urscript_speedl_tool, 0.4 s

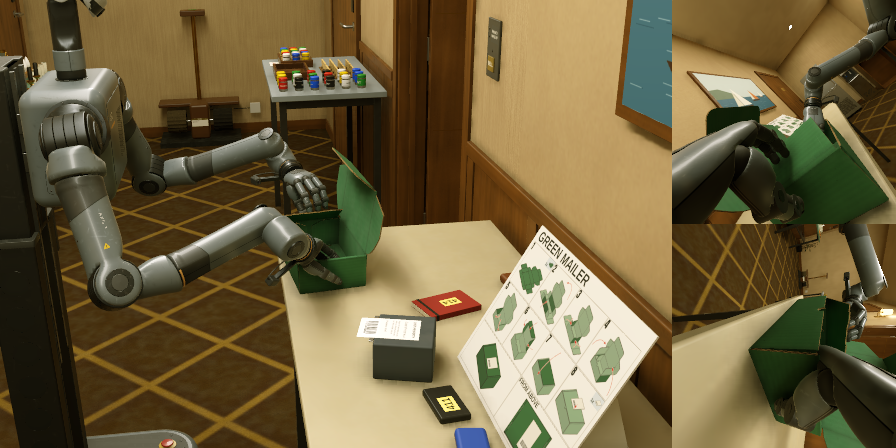R -16 776 1670, 69 71 15, -22 1 97, 4, tips 16 38 122, 25 58 123, 6 59 123, -14 59 121. L -80 702 1902, 34 77 -53, -29 63 73, 55, tips 16 -11 124, 27 -81 124, 6 -83 125, -16 -83 121. Base. Camera 1605, -1 36 93, 100 2 0

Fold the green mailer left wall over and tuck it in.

speedl(in_tool([0.000, 0.000, 0.000, 0.00, 0.00, 0.00]), a=5) # right
rq_move(255) # right
set_thumb([0.000, 0.000, 0.000]) # right
set_index([0.000, 0.000, 0.000]) # right
set_middle([0.000, 0.000, 0.000]) # right
set_ring([0.000, 0.000, 0.000]) # right
speedl(in_tool([-0.009, 0.003, 0.045, -0.48, -0.04, 0.39]), a=5) # left
rq_move(105) # left
set_thumb([0.000, 0.000, 0.000]) # left
set_index([-0.002, -0.004, 0.002]) # left
set_middle([0.000, 0.000, 0.000]) # left
set_ring([0.000, 0.000, 0.000]) # left
set_base([0.000, 0.000, 0.000])
